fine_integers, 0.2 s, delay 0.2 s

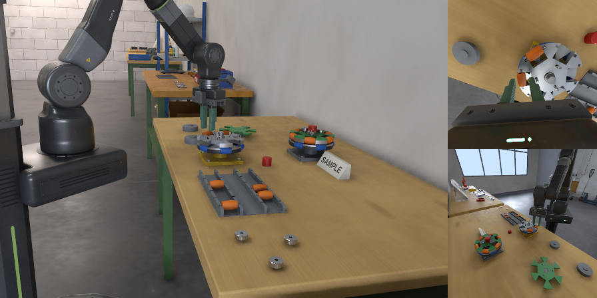R 433 -207 99, 0 0 -100, -18 -98 0, 29. Base. Camera -584 -1010 388, 78 56 -27, 59 -80 3
43295,-20678,9862,31251,-2828,-68,2883,0,0,0

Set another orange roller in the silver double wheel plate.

38572,-25106,11899,31080,-4370,-65,3358,0,-3,0
